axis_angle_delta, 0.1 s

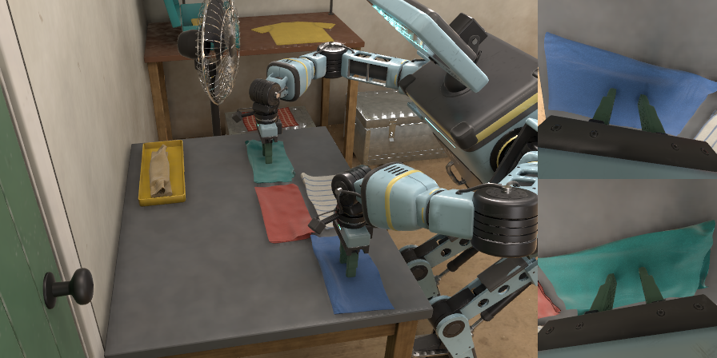R 576 -296 778, -1 0 -100, 0 -100 0, 38. L 483 230 779, 1 2 -100, 0 -100 -2, 37. Base. Camera 789 1066 1554, -13 -84 -53, -99 17 -2

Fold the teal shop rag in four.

right position: 0.0 0.0 -0.1
left position: 0.0 0.0 -0.1
base: 0.0 0.0 0.0
